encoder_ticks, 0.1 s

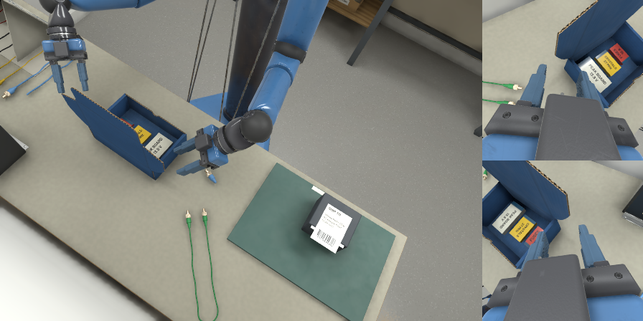R joints 14 1 104 46 -81 -62, 540 -169 969, 49 61 -62, 77 -63 -1, 50. L joints 18 -8 113 43 -77 -56, 503 199 970, 60 -50 -62, -63 -77 1, 50. Torso joints 757. Base. Camera 758 469 1754, -41 -18 -89, -62 77 13
2211,2064,3230,2574,1122,1344,50,2256,1962,3339,2539,1173,1408,50,757,0,0,2048

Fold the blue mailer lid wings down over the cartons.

2154,2116,3167,2564,1150,1356,50,2220,1997,3305,2527,1184,1425,50,757,0,0,2048
